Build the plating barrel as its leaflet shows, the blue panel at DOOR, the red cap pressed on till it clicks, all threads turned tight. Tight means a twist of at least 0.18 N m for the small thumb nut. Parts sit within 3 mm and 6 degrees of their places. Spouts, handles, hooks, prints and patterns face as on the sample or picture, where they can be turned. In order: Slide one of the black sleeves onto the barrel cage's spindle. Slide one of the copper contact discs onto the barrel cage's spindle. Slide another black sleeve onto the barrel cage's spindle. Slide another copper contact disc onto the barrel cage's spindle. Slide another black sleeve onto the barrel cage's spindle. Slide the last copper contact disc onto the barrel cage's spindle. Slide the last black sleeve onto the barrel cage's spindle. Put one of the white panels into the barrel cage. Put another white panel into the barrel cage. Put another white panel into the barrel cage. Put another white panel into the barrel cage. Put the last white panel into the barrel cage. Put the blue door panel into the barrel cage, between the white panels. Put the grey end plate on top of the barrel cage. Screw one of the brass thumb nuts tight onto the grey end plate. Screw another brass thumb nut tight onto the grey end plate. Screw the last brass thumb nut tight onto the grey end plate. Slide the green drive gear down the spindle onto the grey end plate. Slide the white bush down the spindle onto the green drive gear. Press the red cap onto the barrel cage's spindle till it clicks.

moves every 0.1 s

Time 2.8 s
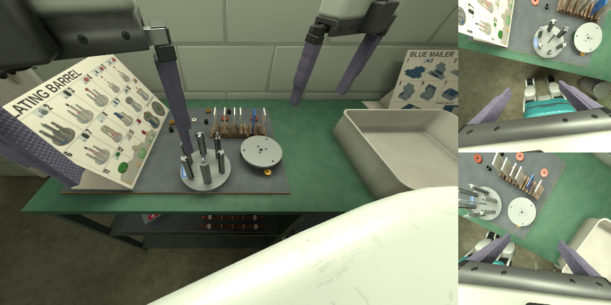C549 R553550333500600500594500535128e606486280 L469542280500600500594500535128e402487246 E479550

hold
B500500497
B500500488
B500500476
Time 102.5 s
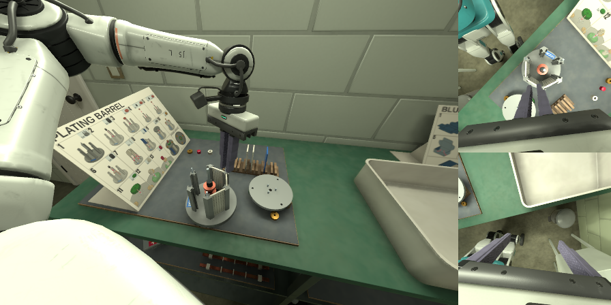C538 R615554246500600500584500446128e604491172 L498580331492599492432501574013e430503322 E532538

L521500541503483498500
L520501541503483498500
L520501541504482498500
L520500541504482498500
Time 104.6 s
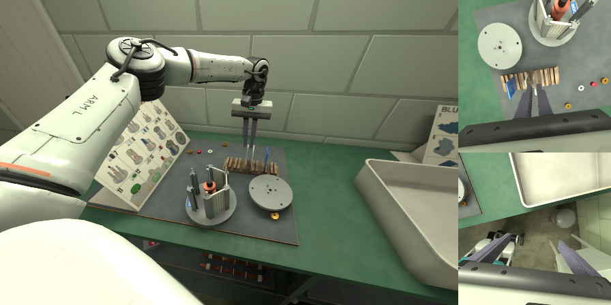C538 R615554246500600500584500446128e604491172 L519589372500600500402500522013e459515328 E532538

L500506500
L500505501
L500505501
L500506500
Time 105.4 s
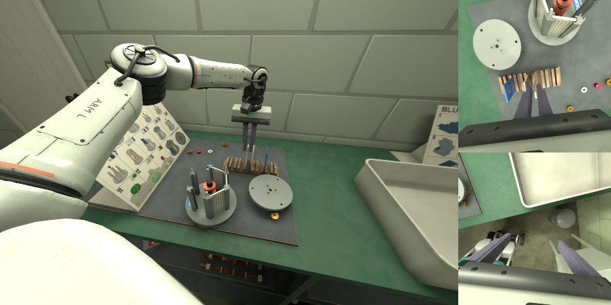C538 R615554246500600500584500446128e604491172 L519595373500600500402500522013e459517329 E532538

L500505500
L500506500
L500505501
hold
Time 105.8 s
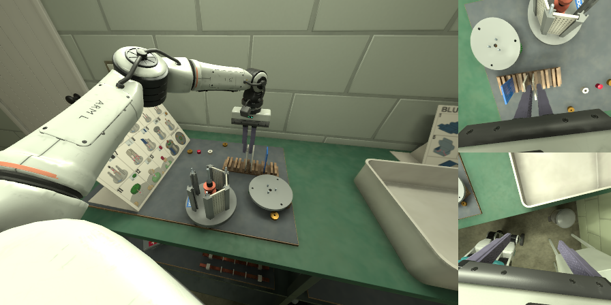C538 R615554246500600500584500446128e604491172 L519597373500600500402500522013e459518329 E532538

hold
L501500499500500500487
hold
L500500500
hold
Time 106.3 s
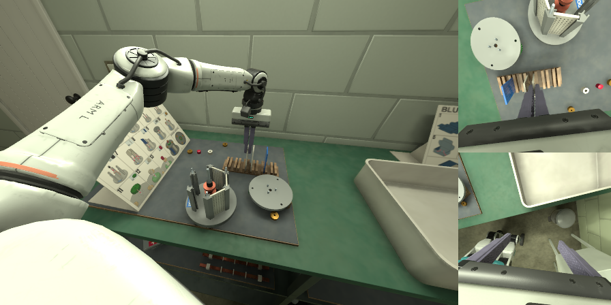C538 R615554246500600500584500446128e604491172 L519597373500600500402500522004e459518329 E532538

hold
hold
L500493500
L500484500
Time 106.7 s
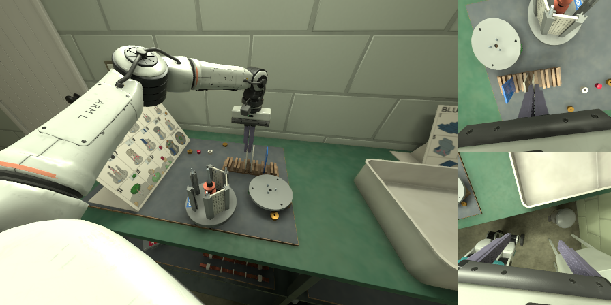C538 R615554246500600500584500446128e604491172 L519595373500600500402500522003e459518329 E532538

L500472500
L498463498500501500500
L490460492500506500500
L480463485499511500500
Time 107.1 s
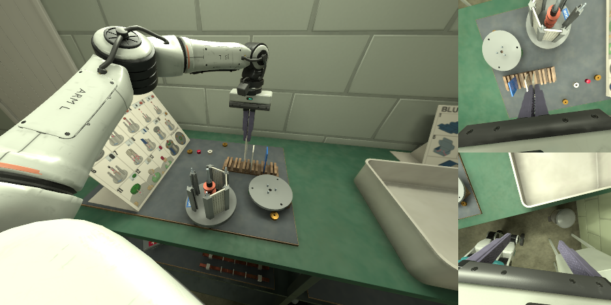C538 R615554246500600500584500446128e603491172 L516579370500600501404500528003e456512327 E532538

L472471479499515500500
L468479475500517500500
L466482473499518500500e457488491
L466483474499519501500
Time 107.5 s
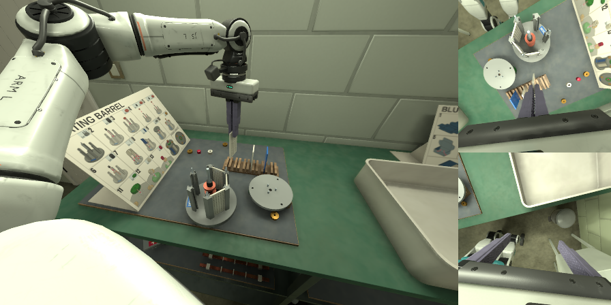C538 R615554246500600500584500446128e604491172 L504570361501600501413500549003e437505324 E532538

L466484474499518501500
L466484474499518501500
L466485474499518500500
L467488474499518500500
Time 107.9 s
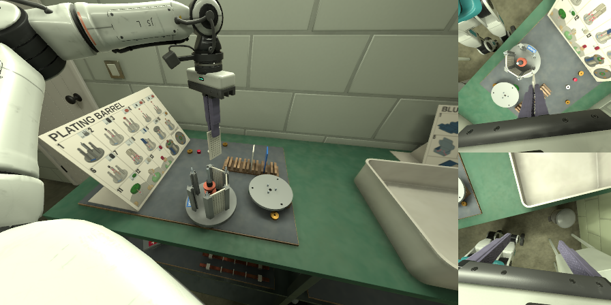C538 R615554246500600500584500446128e604491172 L487562348501600501432500574003e420505320 E532538

L469497475499517501500
L473507479499515501500
L483513487499510501500e482509494
L493513495
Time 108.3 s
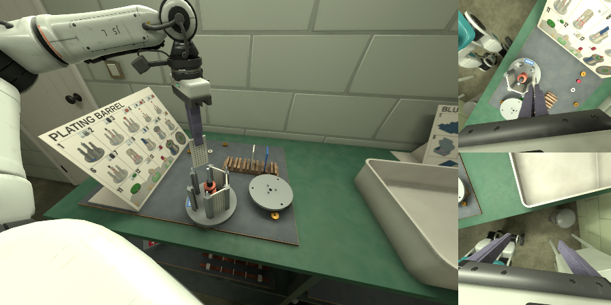C538 R615554246500600500584500446128e604491172 L477565341500600500447500585003e408510316 E532538

L499509498
L500503500500500500500
hold
L500500500
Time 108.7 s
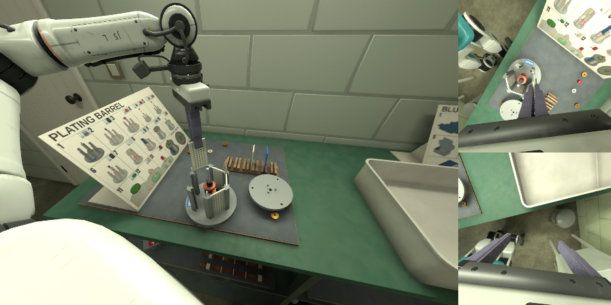C538 R615554246500600500584500446128e604491172 L477566341500600500447500585003e407510316 E532538

hold
L501502500
L501504500
L501506500
L500506500
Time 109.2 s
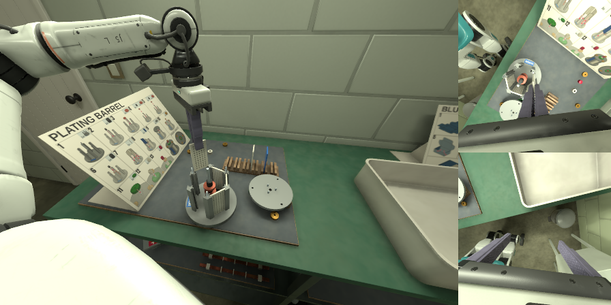C538 R615554246500600500584500446128e604491172 L477568341500600500447500585003e407511316 E532538

L500505500
L500505500
L500504500
hold
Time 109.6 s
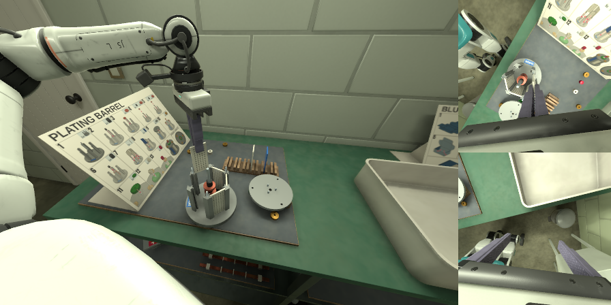C538 R615554246500600500584500446128e604491172 L477570341500600500447500585003e407512316 E532538

hold
L500505500
L500512500
L500521500
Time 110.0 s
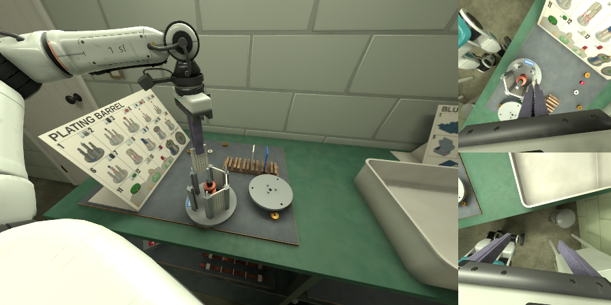C538 R615554246500600500584500446128e604491172 L477573341500600500447500585003e406513317 E532538

L500528500
L500531500
L500531500
L500529500
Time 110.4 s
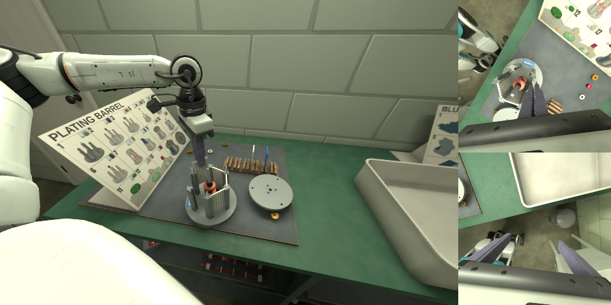C538 R615554246500600500584500446128e604491172 L477586341500600500447500585003e406517318 E532538

L500526500
L500519500
L500511500500500500510
hold
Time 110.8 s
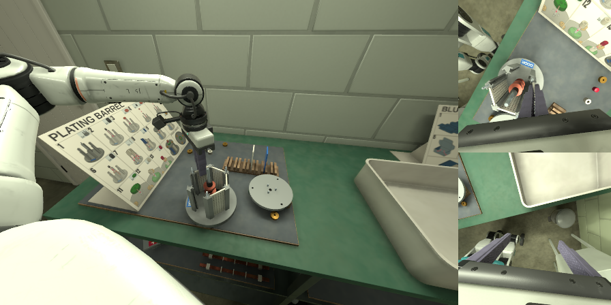C538 R615554246500600500584500446128e604491172 L477595341500600500447500585003e406520319 E532538

L500501500
hold
hold
hold
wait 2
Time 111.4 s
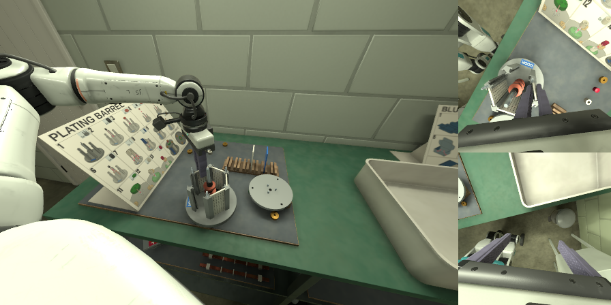C538 R615554246500600500584500446128e604491172 L477595341500600500447500585013e406520319 E532538

L500494500
L500486500
L502475502500499500500
L507467505500497500508
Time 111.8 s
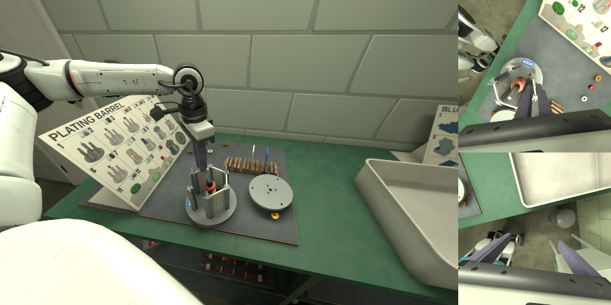C538 R615554246500600500584500446128e604491172 L478587341500600500446500584013e406519319 E532538

L518473512500491500500
L530483519500486500500
L535493523500483500500
L535498524500482500500
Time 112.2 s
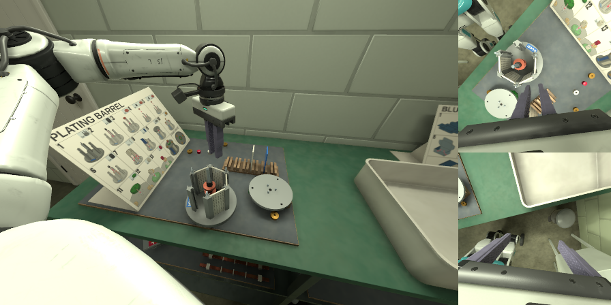C538 R615554246500600500584500446128e603491172 L491580350500600500429500570021e418512323 E532538

L535499524500483500500
L535499523501483500500
L535500524501483500500
L535500524501483499500
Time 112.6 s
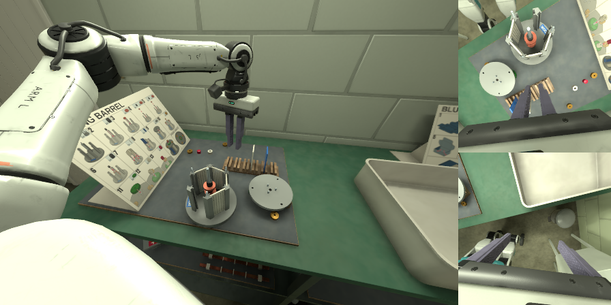C538 R615554246500600500584500446128e603491172 L507580360499600499413500549021e437511327 E532538

L535500524501483499500
L534500523501483500500
L532505521501484500500
L528511519501487499500
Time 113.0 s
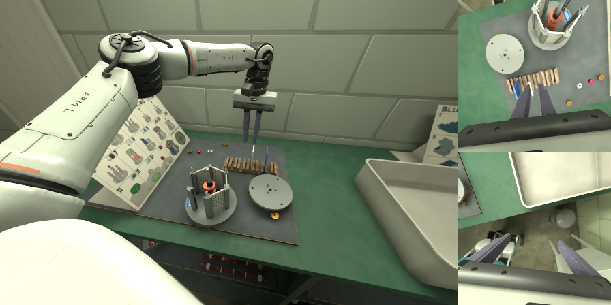C538 R615554246500600500584500446128e603491172 L522581369500600499403500526021e457514328 E532538

L517514513501492499500
L507513506501496500500
L501507503
hold
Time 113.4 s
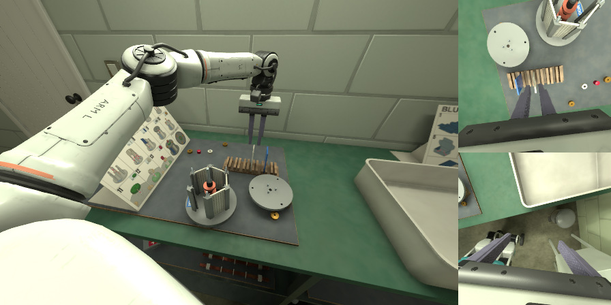C538 R615554246500600500584500446128e604491172 L525586372500600500402500521021e464517328 E532538

hold
hold
L500506500e500499500
L500513500
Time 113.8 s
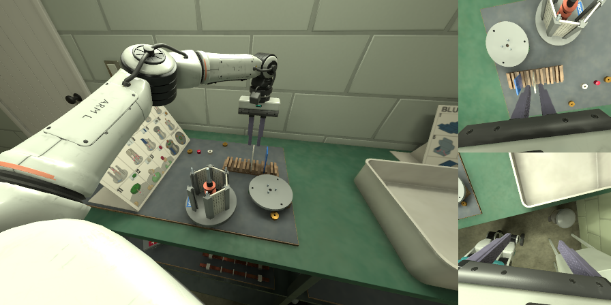C538 R615554246500600500584500446128e604491172 L525588372500600500402500521021e464517328 E532538

L501519499
L500522500
L499518500
L500511500
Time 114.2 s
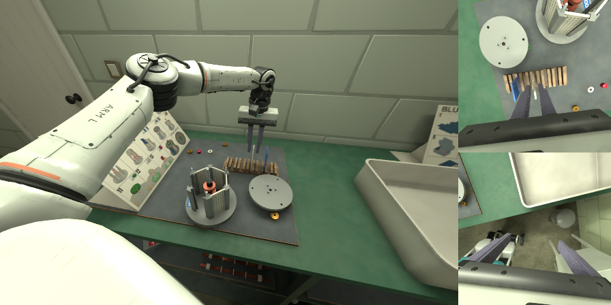C538 R615554246500600500584500446128e604491172 L525596372500600500402500521021e464521329 E532538

L500505500
hold
hold
L500499500500500500479
hold
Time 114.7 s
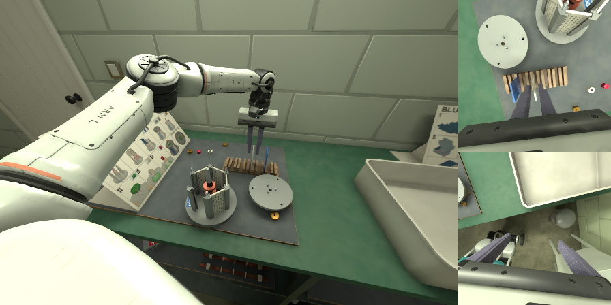C538 R615554246500600500584500446128e604491172 L525597372500600500402500521021e464521329 E532538

hold
hold
hold
hold
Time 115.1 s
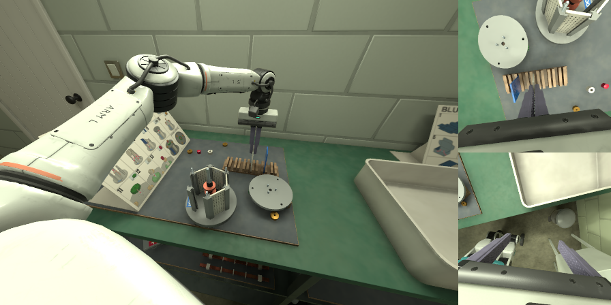C538 R615554246500600500584500446128e604491172 L525597372500600500402500521003e464521329 E532538

hold
hold
L500494500
L500486500
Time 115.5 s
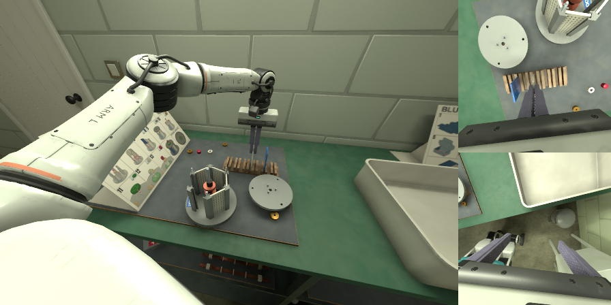C538 R615554246500600500584500446128e604491172 L525596372500600500402500521003e464521329 E532538

L500474500
L500464499500501500500
L497457496500504500500
L492455491499509500500
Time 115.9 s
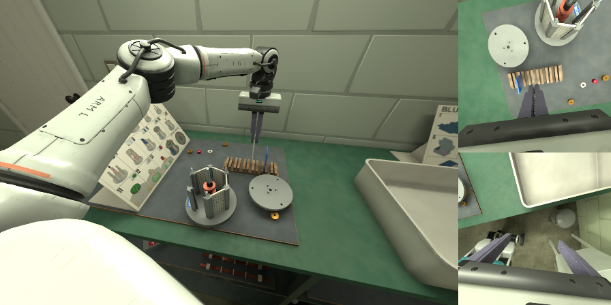C538 R615554246500600500584500446128e604491172 L524581371500600501403500523003e463515327 E532538

L484460482499517500500
L477466474500525500500
L473474470500529500500e459481495
L472481467499531500500
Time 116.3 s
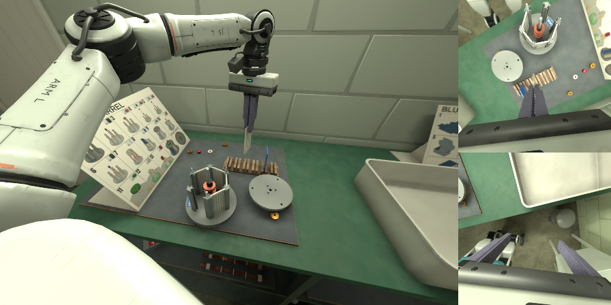C538 R615554246500600500584500446128e604491172 L515565361501600501416500555003e449505325 E532538

L472485466499532501500
L472486467499532501500
L472486467499532501500
L472486467499532500500
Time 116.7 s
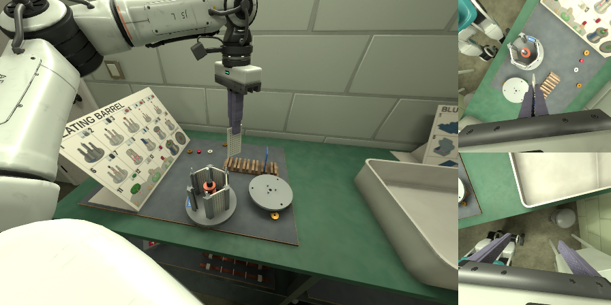C538 R615554246500600500584500446128e604491172 L503558346500600501452499588003e432504323 E532538

L472486467499532500500
L472486467499532501500e472501491
L473488467499532501500e473502491
L473492466499532501500e474506492
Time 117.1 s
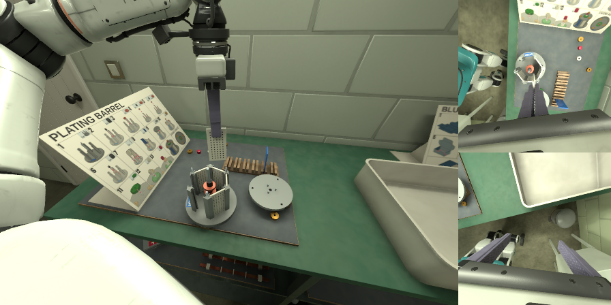C538 R615554246500600500584500446128e604491172 L492553334501600501493499600003e418505319 E532538

L472502467499532501500
L473513469499530501500
L480525476499523500500
L488534484499515500500
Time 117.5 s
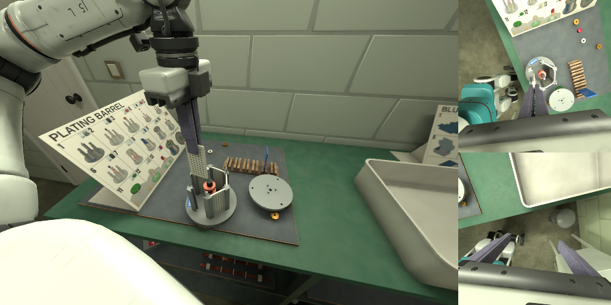C538 R615554246500600500584500446128e604491172 L479557319501600501542499591003e407512317 E532538

L494529492499507501500
L498519497499502500500
L500509499499501500500
hold
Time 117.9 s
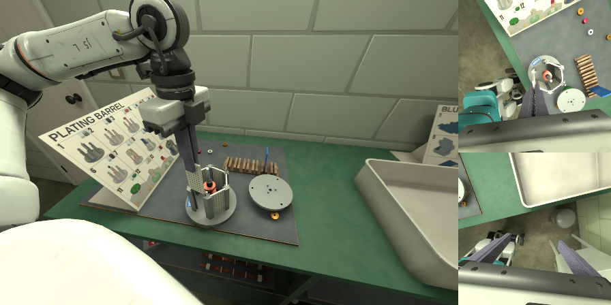C538 R615554246500600500584500446128e604491172 L478567317500600500548500588003e404517317 E532538

hold
hold
L501502501
L501504501
L501505500
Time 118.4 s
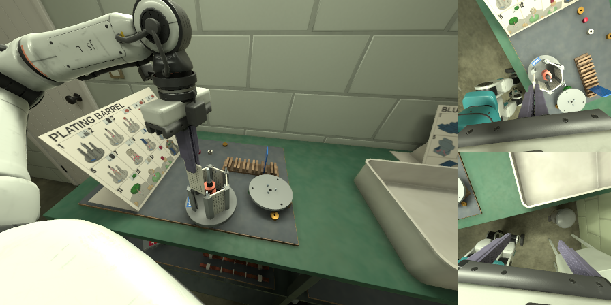C538 R615554246500600500584500446128e604491172 L478567317500600500548500588003e405517317 E532538

L500506500
L500506500
L500505500e498498498
L500503500e498498498
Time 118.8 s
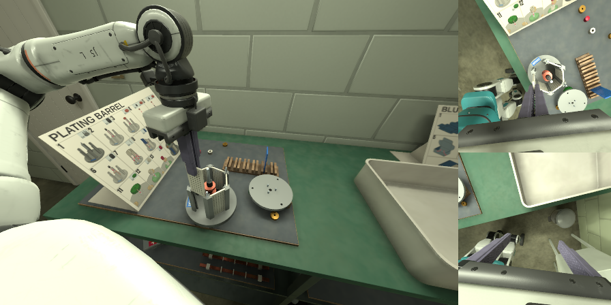C538 R615554246500600500584500446128e604491172 L478570317500600500548500588003e404517317 E532538

hold
hold
L500506500
L500513500
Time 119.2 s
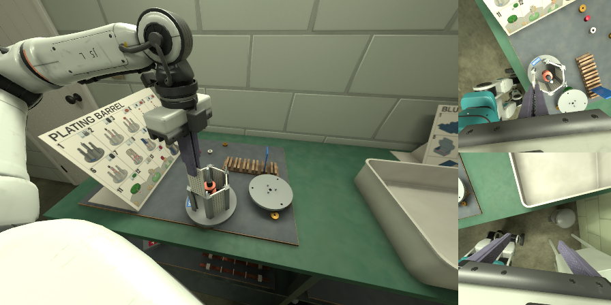C538 R615554246500600500584500446128e604491172 L478571317500600500548500588003e404517317 E532538

L500521500
L500528500
L500531500500499500500
L500531500
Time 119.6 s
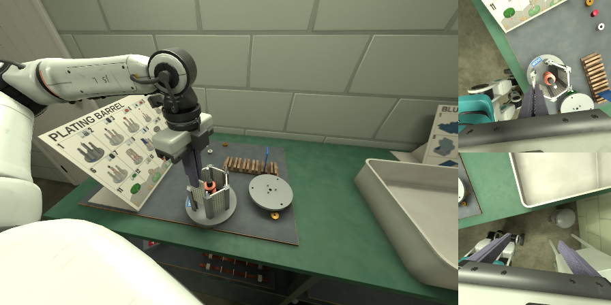C538 R615554246500600500584500446128e604491172 L478583317500600500547500588003e403522318 E532538

L500529500
L500526500
L500519500e499502500
L500511500500500500510e499500500
